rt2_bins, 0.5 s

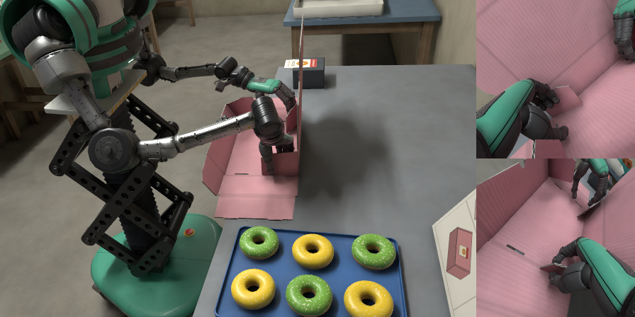R 491 -161 824, 1 -11 -99, 4 99 -11, 24, tips 15 42 122, 21 54 121, 3 108 126, -12 109 120, -28 79 109. L 489 102 844, 43 -13 -89, -87 21 -45, 44, tips 15 -17 124, 21 -77 125, 4 -75 125, -12 -77 121, -28 -78 110. Base. Camera 625 -989 1442, -21 80 -56, 98 19 -10

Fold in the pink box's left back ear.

0 128 128 128 128 128 128 230 128 128 128 128 128 128 128 128 128 128 128 128 128 128 128 136 122 128 129 127 141 135 128 128 128 128 129 128 128 128 129 128 128 128 128 128 128 128 128 128
